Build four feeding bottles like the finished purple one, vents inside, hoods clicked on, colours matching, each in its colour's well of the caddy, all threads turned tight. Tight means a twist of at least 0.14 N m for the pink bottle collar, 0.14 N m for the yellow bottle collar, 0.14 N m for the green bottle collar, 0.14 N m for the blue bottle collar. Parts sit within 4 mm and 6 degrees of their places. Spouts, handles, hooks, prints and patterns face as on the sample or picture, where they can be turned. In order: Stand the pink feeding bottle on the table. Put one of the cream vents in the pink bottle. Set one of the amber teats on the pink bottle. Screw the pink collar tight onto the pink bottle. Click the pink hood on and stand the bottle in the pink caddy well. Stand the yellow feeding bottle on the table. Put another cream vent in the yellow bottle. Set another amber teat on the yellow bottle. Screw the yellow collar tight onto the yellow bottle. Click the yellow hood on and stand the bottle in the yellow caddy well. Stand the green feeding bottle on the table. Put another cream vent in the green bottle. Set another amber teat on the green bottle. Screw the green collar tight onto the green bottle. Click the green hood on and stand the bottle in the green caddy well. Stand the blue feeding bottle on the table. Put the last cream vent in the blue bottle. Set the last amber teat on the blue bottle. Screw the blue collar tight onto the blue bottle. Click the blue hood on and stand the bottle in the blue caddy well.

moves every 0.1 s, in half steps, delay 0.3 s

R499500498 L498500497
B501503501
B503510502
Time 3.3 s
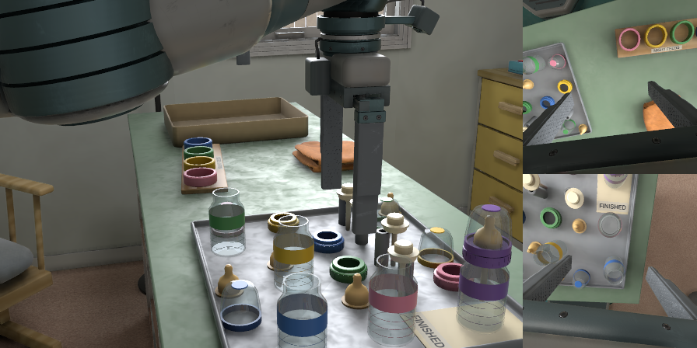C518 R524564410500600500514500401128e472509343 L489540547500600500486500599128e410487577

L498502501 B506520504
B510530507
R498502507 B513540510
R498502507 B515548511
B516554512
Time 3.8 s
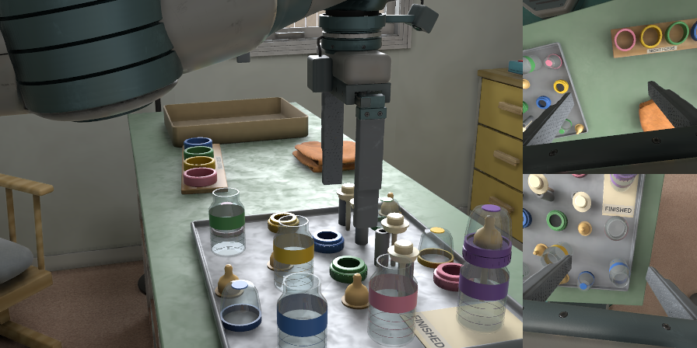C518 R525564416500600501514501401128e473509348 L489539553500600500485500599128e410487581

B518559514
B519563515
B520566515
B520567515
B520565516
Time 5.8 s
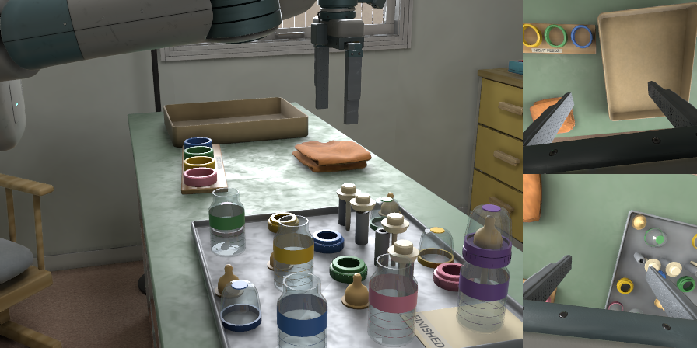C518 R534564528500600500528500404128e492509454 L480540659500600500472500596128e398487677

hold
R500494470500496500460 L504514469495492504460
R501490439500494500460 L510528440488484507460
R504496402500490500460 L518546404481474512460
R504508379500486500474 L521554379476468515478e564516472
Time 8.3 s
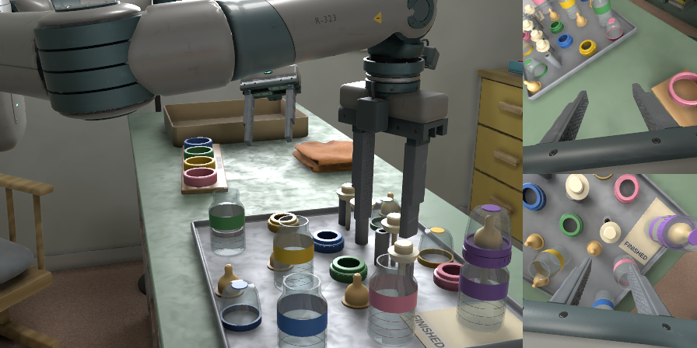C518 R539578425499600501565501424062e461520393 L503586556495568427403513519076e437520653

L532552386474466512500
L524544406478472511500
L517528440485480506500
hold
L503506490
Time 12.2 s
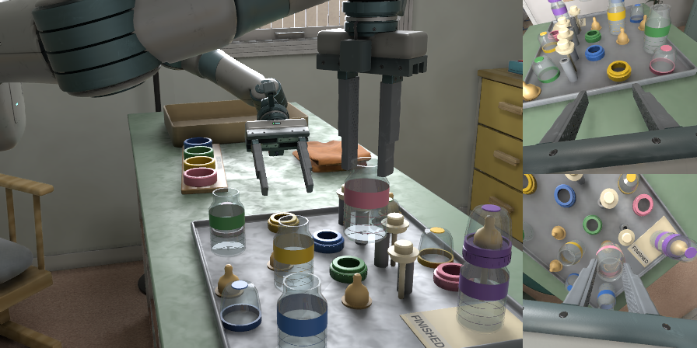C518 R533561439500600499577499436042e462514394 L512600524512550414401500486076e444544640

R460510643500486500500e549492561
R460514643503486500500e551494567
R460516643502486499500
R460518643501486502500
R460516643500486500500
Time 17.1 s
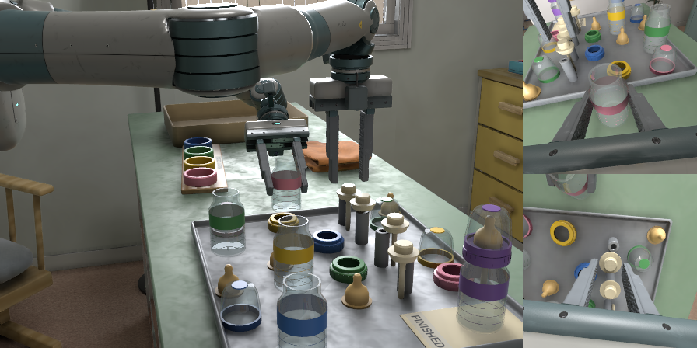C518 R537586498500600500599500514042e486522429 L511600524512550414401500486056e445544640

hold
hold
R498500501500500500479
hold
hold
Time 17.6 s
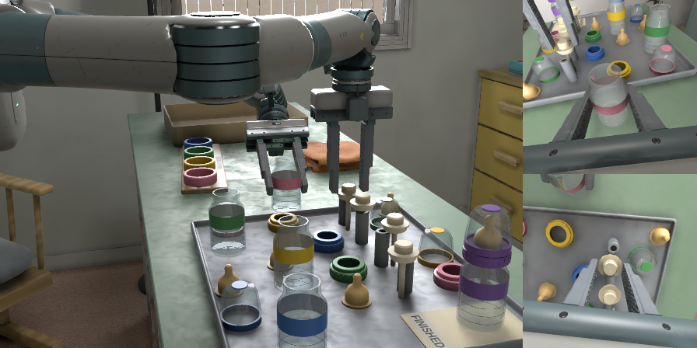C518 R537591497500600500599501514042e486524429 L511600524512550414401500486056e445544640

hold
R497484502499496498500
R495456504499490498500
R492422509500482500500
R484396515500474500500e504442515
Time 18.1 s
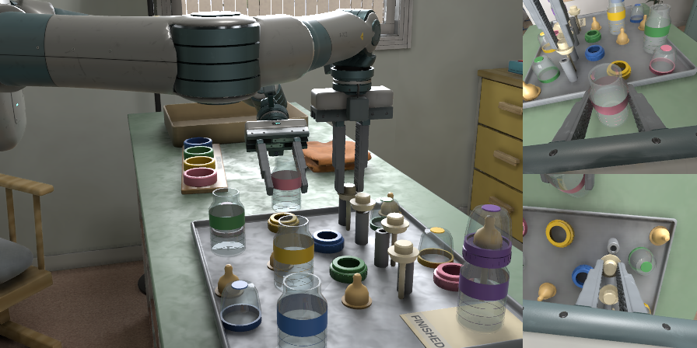C518 R537591498499600500599501514023e486524429 L511600524512550414401500486056e445544640

R471386532500470500500
R456390548500468500500
R441410567500466500500
R425438584500466500500 L498500501
R417464595500466500500
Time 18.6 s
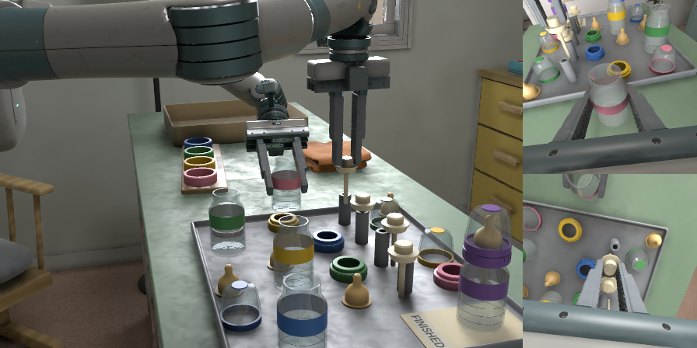C518 R535576500500600500596500526023e486517430 L511600524512550414401500486056e445544640

R410482600498466501500
R412492596500468500500e518486564
R422502586501472502500e515490556
R439508566501480502500
R462508539
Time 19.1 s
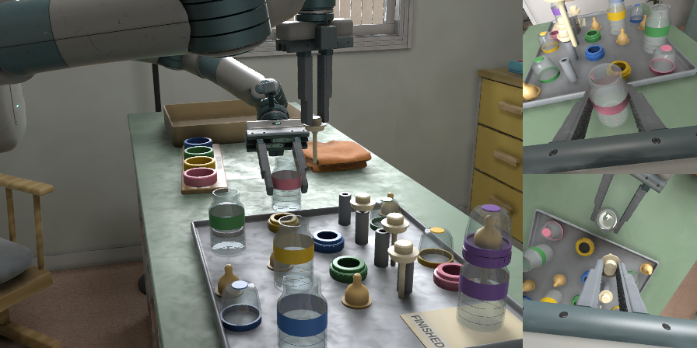C518 R522564516500600499588500548023e489511439 L511600524512550414401500486056e445544640

hold
R492502506500498500500
hold
hold
hold
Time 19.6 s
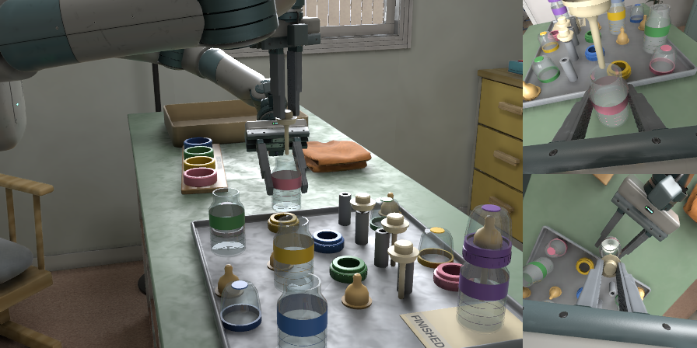C518 R511564528500600499581500559023e491510446 L511600525512550414401499486056e445544640

hold
R499502498
hold
hold
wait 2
R496536501
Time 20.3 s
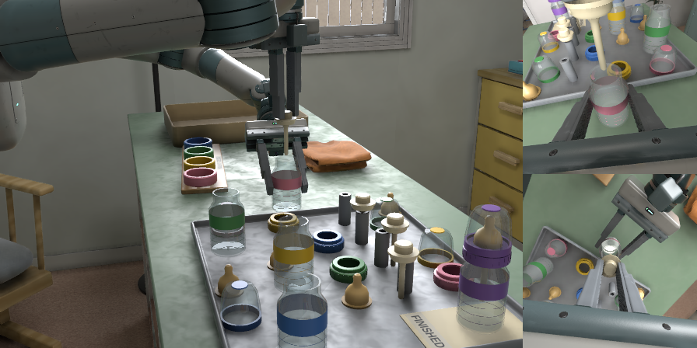C518 R511564528500600499580500560023e491510447 L511600524512550414401500486056e445544640

R496570501
R497598500
R498600501
R497580500
R496556501
R497532500
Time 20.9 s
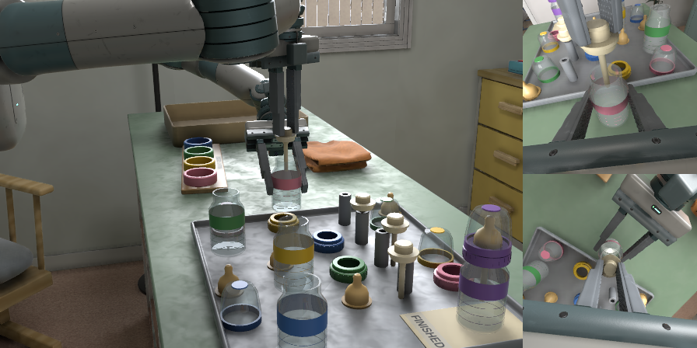C518 R511574528500600499580500559023e491515446 L511600525512550414401500486056e445544640

R497518500500500500519
hold
hold
R498502501
R498496501500498500500
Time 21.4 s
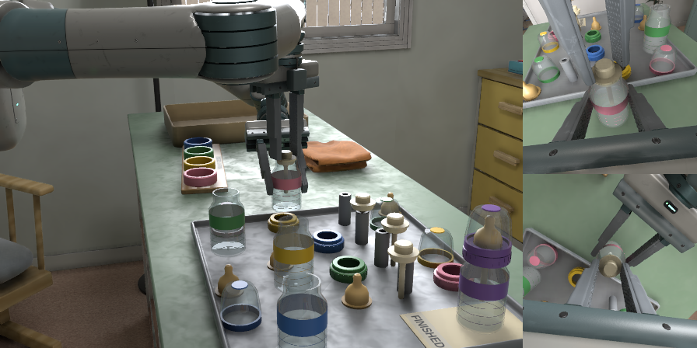C518 R511584528500600499580500560042e491521445 L511600524512550414401500486056e445544640

R503472500500494500500e500474503
R513448498500486500488
R547458489500480500500
R583490480500474500500
R610524472500470500500
R621546468500468500500
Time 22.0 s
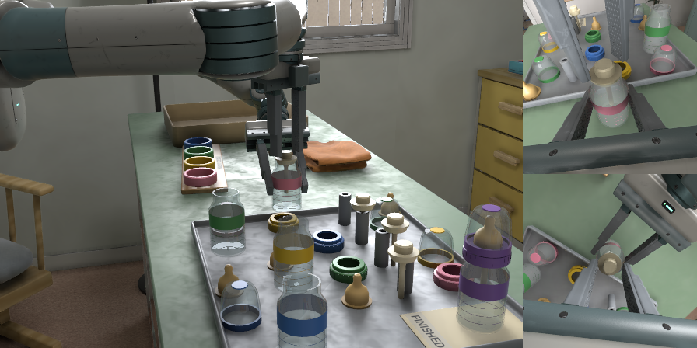C518 R512581528500600499579500562030e491519446 L512600524512550414401500486056e445544640

R625554466502468499500
R625556466500468497500
R625558466500468497500e509522546
R623556467500468497500e512516559
R611558471500470497500e508520564 Le500500500
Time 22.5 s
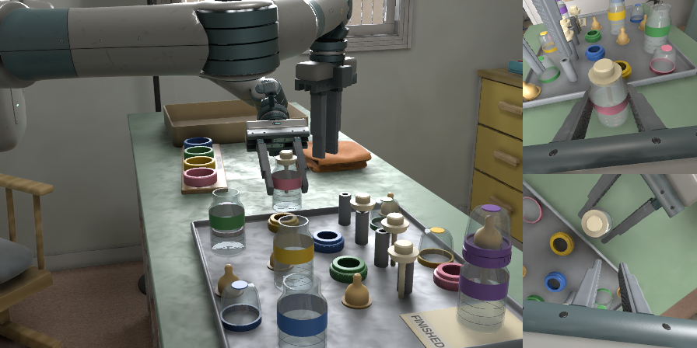C518 R532583523499600500565501576030e492521448 L512600524512550414401500486056e445544640

R592554476500476497500
R561538484499484496500
hold
hold
hold
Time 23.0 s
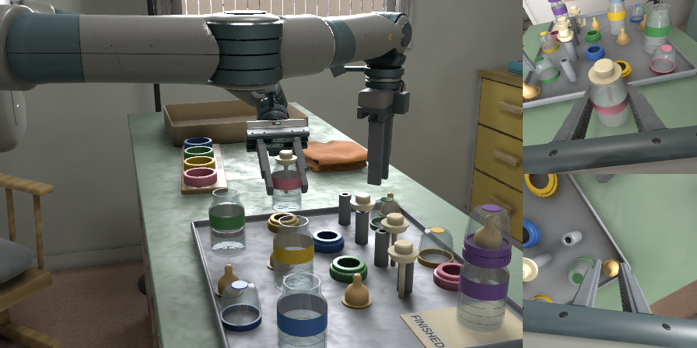C518 R555594517498600500548501588030e494526457 L512600524512550414401500486056e445544640

hold
hold
R498520501
R498534501
R498536501
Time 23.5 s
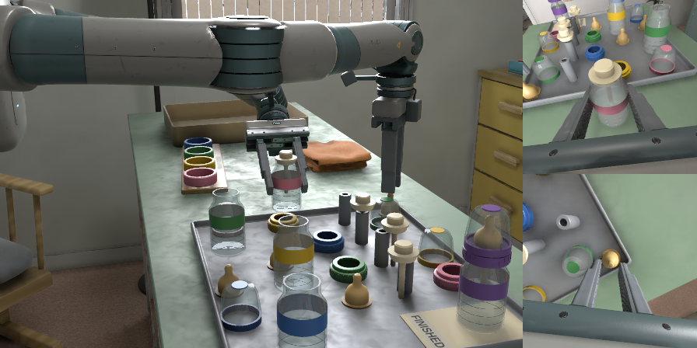C518 R559597515500600500544500590030e494527460 L511600524512550414401500486056e445544640

R498526501
hold
hold
hold
R497500500500500500480
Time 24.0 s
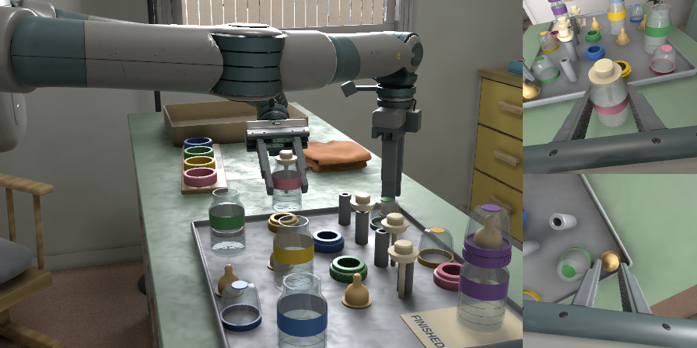C518 R559602516500600500545500590030e494530460 L512600524512550414401500486056e445544640

hold
hold
hold
hold
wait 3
R496496501
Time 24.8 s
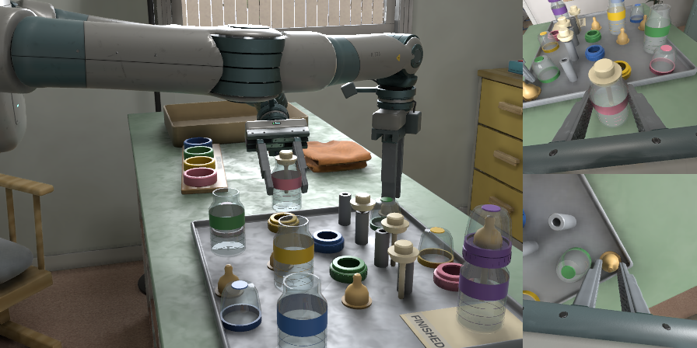C518 R559602516500600500545500590012e494530460 L512600524512550414401500486056e445544640

R494472502500494500500
R487444502500488500500
R472414506500480500500
R453400511500476500500e498444477
R432398519500472500500e497440472
R414408522500472500500
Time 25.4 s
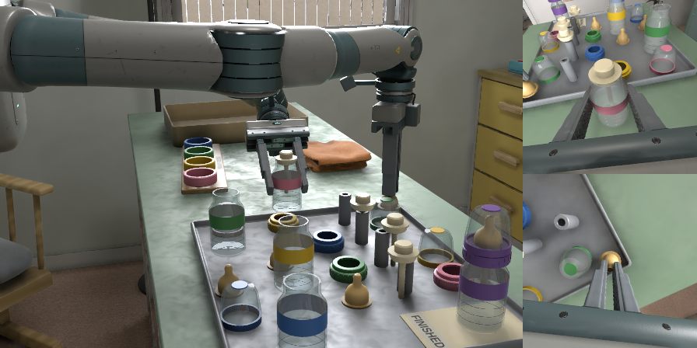C518 R558597516500600500541500591011e494529460 L512600524512550414401499486056e445544640

R396424526498472501500
R388438527500472503500
R380448528500470503500
R377454530501470502500
R374460532501470502500e494472482
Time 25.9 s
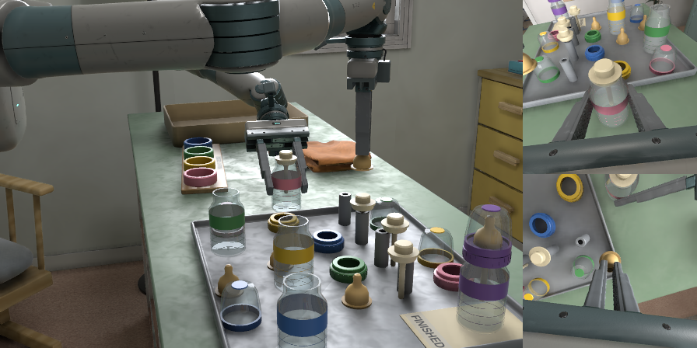C518 R544579520501600500524500597011e493519452 L511600524512550414401500486056e445544640

R376468531498472501500e496474491
R390488528498476501500
R408510521500480503500
R441518515500486503500
hold
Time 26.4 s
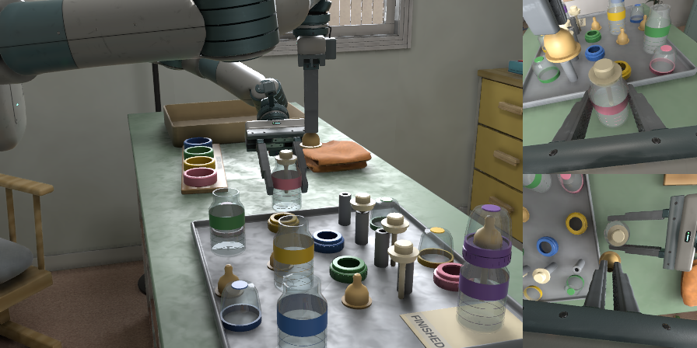C518 R520570526501600500503500600011e491514446 L511600524512550414401500486056e445544640

R485506504
hold
hold
hold
R498512501
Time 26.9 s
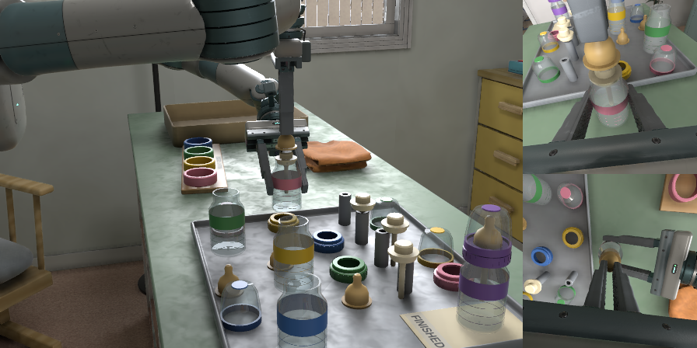C518 R511572528500600499496501600011e491514446 L512600524512550414401499486056e445544640

R497522500
R497528500
R497526500
R497520500
R497514500
hold
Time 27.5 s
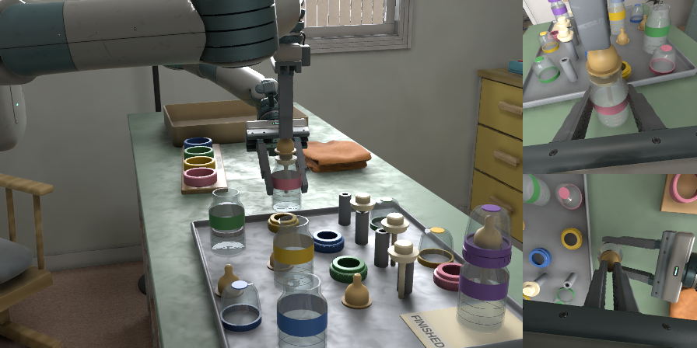C518 R511574528500600499496501600011e491516446 L511600524512550414401500486056e445544640

R497504500500500500519
hold
hold
R498502501
R498496501
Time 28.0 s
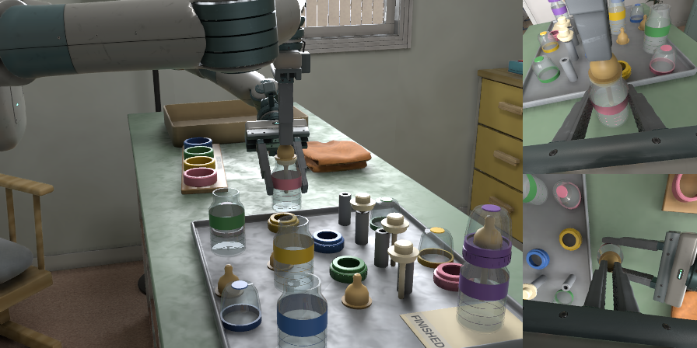C518 R511577528500600500496500600022e491517446 L511600524512550414401500486056e445544640

R499470498500504500500
R506442491500506500532
R527444460500512500500
R552464426502514499500
R573490397500516500500e479490433
R583504385500516500500e477496430
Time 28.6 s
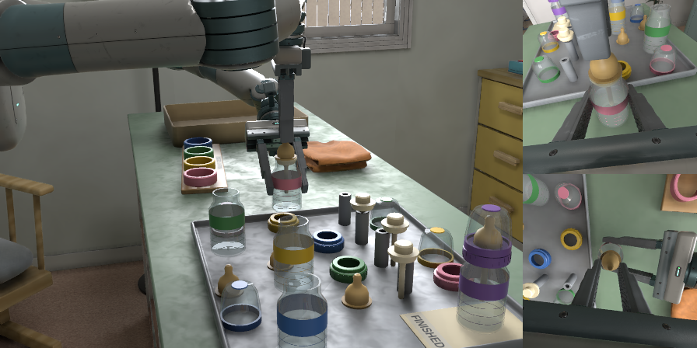C518 R511574528500600500497500600034e491516446 L512600524512550414401499486056e445544640

R585508381500516500500e479500438
R584508382499516498500
R584508382499516498500
R584508382499516498500
R586508382499516498500
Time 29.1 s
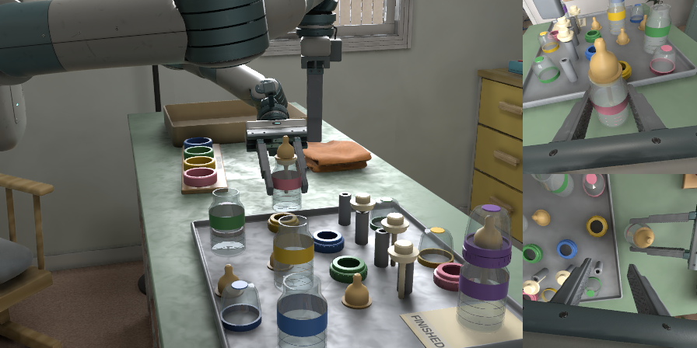C518 R525570510499600500507500600062e487514434 L512600524512550414401500486056e445544640

R585510381499518498500e489500476
R585512383499518498500
R584518382499516498500
R582528386499516498500
R580540387499516498500
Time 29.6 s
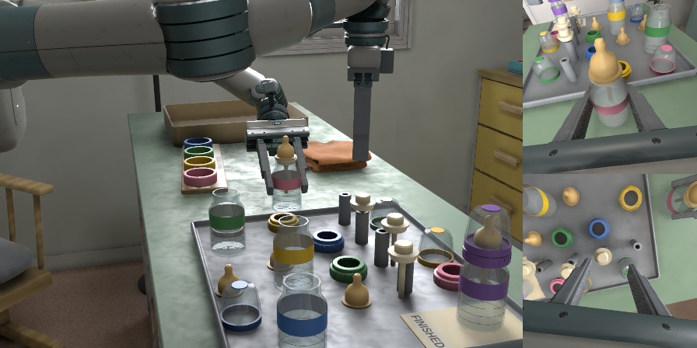C518 R542571486499600500519500598062e483516424 L512600524512550414401500486056e445544640

R578554394499516498500
R572570400498516497500
R561592414498516497500e515534534
R550608430498516497500e517540535
R534614452499516498500
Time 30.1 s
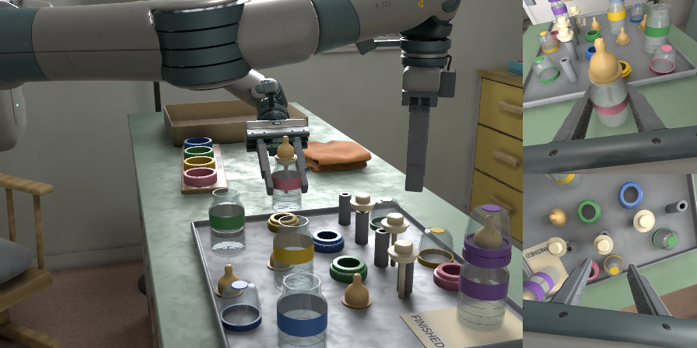C518 R559577462499600501530500595062e483519423 L512600524512550414401500486056e445544640

R521606472499512498500
R509574488499508498500
R502540496
hold
R497504502
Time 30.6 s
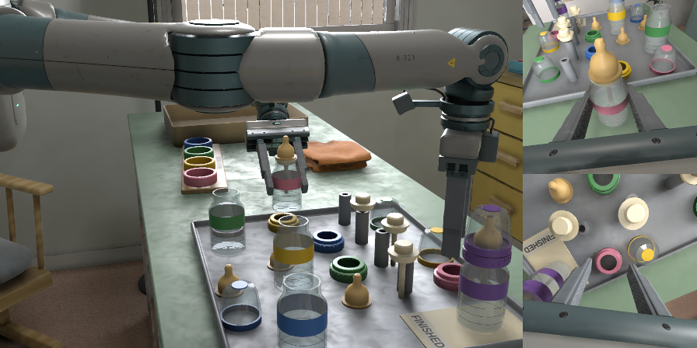C518 R568597449499600500540500592062e486527428 L512600524512550414401500486056e445544640

hold
hold
hold
hold
R497498502
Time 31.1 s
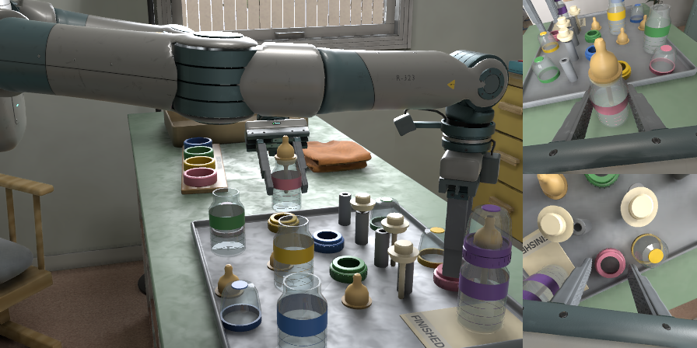C518 R569602448499600500541500591062e486530429 L511600524512550414401500486056e445544640

hold
hold
R497520502
R496540501
R496546501
R496534501
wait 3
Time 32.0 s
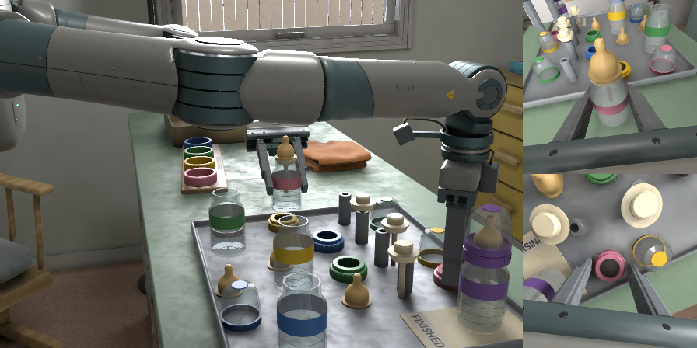C518 R569607448499600500542500591062e486532430 L512600524512550414401500486056e445544640

R497500502499500498485
hold
hold
hold
R497494500500498500500
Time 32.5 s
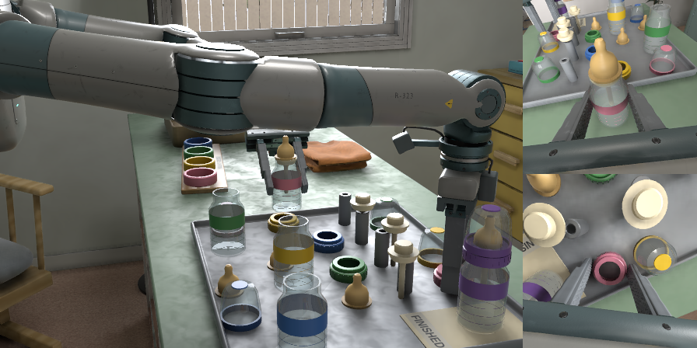C518 R569609448500600500541500591060e486533430 L511600524512550414401500486056e445544640

R497468500500490500500
R496434501500480500500
R494398505500470500500
R485376514500462500500e500436493
R471378537500456500500e496436488
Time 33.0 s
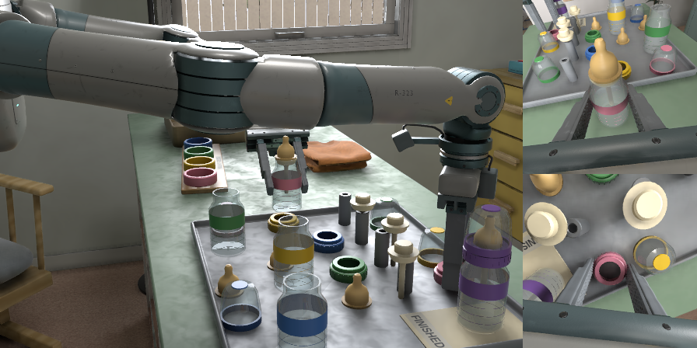C518 R569607448500600499539501592055e486533429 L512600524512550414401499486056e445544640

R451392562500454500500e490442480
R435420587500452500500e491458482
R423444601501452502500
R415462609501452502500
R411472615500454503500
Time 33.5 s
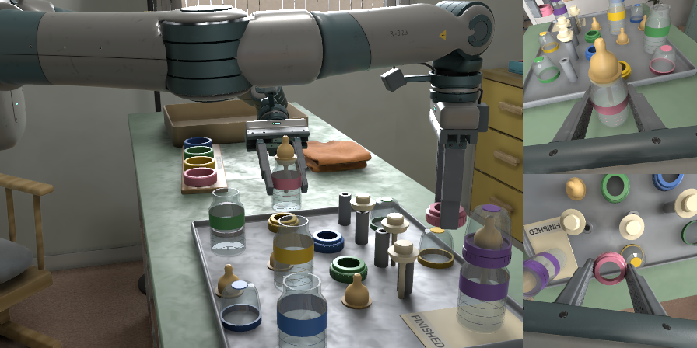C518 R565585454501600499513501599055e484522425 L511600524512550414401499486056e444544640

R410478616501454502500
R411480617501454502500e511490522
R411480617501454502500e512488526
R411480617500452503500e516482538
R411480617500452503500
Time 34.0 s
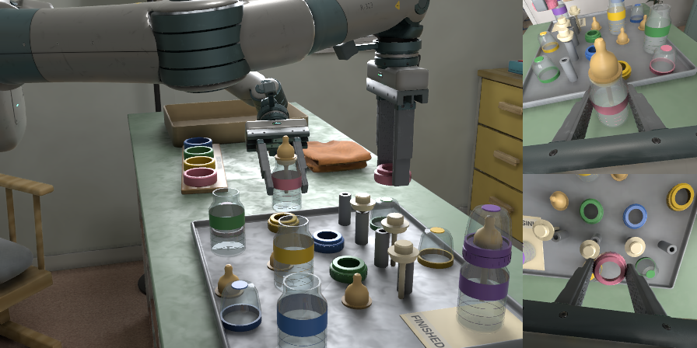C518 R549577476501600499480501598055e482519422 L512600524512550414401499486056e445544640

R411480617500452503500
R412478616501454502500
R411480617501454502500
R412480616501454502500e525484569
R412482616501452502500e525482576
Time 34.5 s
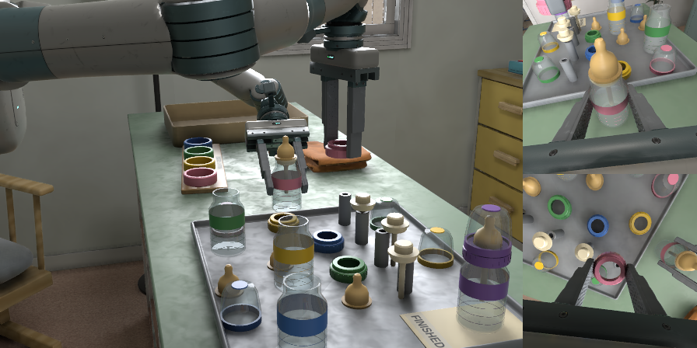C518 R532573499501600499449501586055e485516428 L512600524512550414401500486056e445545640

R418494610500452500500e523488578
R426514598500454500500e521500574
R448546567500458500500
R471566537501466502500
R488560511501478502500
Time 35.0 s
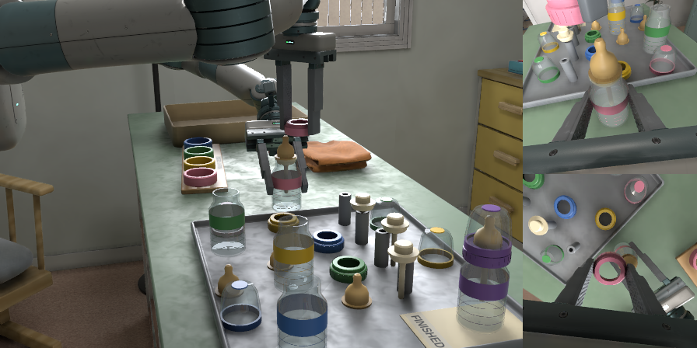C518 R515570522500600499424501565055e490514440 L511600524512550414401499486056e445544640

hold
hold
hold
hold
hold
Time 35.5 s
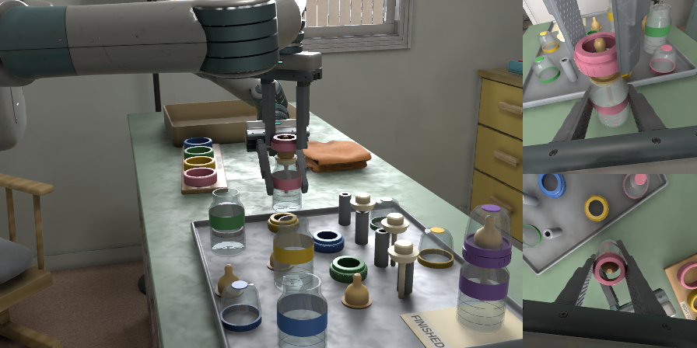C518 R511579528500600500414500550055e491519446 L512600524512550414401500486056e445544640

hold
hold
R499502498
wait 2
R497516500
R496526498
R494532499
R497526500
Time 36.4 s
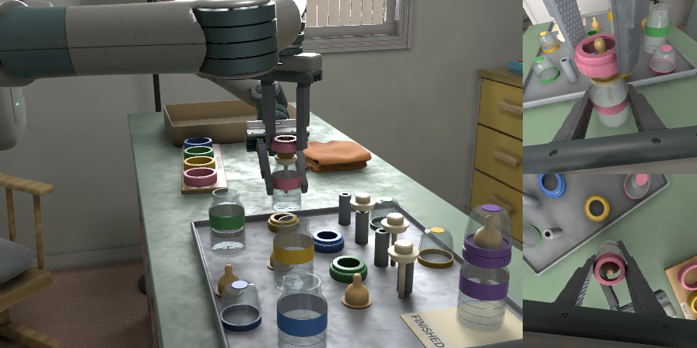C518 R511579528500600500413500550055e491520446 L511600524512550414401500486056e445544640

R497518500
hold
R498506501
hold
R500506503
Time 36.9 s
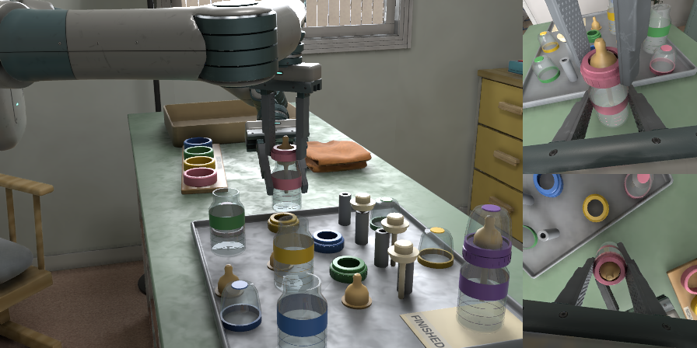C518 R511584528500600500413500550055e491522445 L512600524512550414401500486056e445544640

R498508501
hold
hold
hold
hold
hold
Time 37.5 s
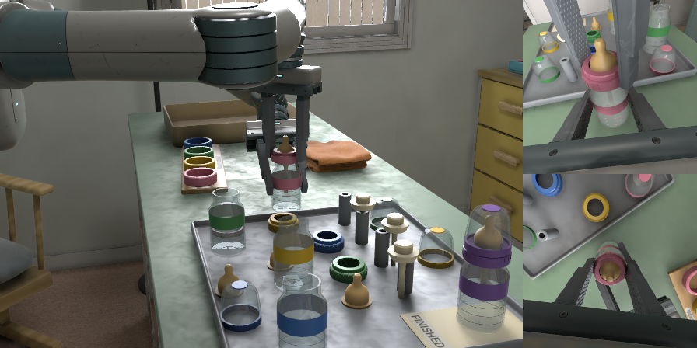C518 R511585528500600500413500550055e491523446 L511600524512550414401499486056e445544640

R498504501
R500510500500506500500
R498510501500546500500
R497508500500590500500e501498502
R497504500500626500500e500492503
R497504500500644500500
R497504500500650500500
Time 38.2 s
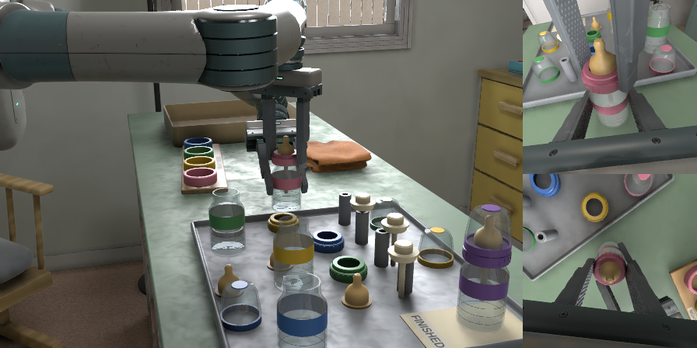C518 R511586528500600500416500555055e491523446 L511600524512550414401499486056e445544640

R497504500499652498500
R497504500499652498500e501500504
R497504500499654498500
R497504500502654499500e501496502
R497504500502654499500
